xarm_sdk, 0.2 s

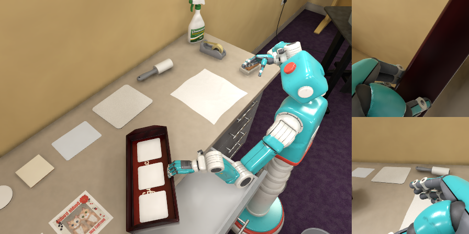R 260 62 288, 10 85 -51, 99 -12 0, 63, tips 10 -8 81, 14 69 82, 3 70 83, -8 70 80, -19 69 68. L 276 522 100, 37 44 -81, -65 -50 -57, 9, tips 11 -18 82, 14 -39 81, 4 -34 82, -8 -36 80, -18 -44 72. Camera -31 864 947, 42 -50 -76, -76 -65 0
right.set_servo_cartesian([260.1, 62.0, 288.3, -179.8, -59.2, 82.9])
right.set_gripper_position(850)
right.move_thumb(9.8, -7.6, 81.3)
right.move_index(13.9, 69.4, 82.1)
right.move_middle(2.6, 69.8, 82.7)
right.move_ring(-8.3, 70.1, 80.3)
right.move_little(-18.6, 68.6, 67.6)
left.set_servo_cartesian([275.6, 522.0, 99.9, -145.0, 5.6, -48.3])
left.set_gripper_position(124)
left.move_thumb(10.8, -17.6, 81.8)
left.move_index(13.6, -39.4, 81.0)
left.move_middle(4.2, -34.1, 82.3)
left.move_ring(-8.2, -35.6, 79.7)
left.move_little(-17.8, -43.7, 71.8)

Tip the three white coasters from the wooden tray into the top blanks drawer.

right.set_servo_cartesian([260.2, 61.9, 288.2, -179.7, -59.1, 82.9])
left.set_servo_cartesian([275.8, 521.6, 101.9, -144.1, 5.6, -48.4])
left.set_gripper_position(0)
left.move_thumb(15.3, -52.7, 60.7)
left.move_index(13.2, -29.0, 77.3)
left.move_middle(3.2, -25.1, 77.0)
left.move_ring(-8.2, -32.6, 78.7)
left.move_little(-17.4, -43.2, 71.8)
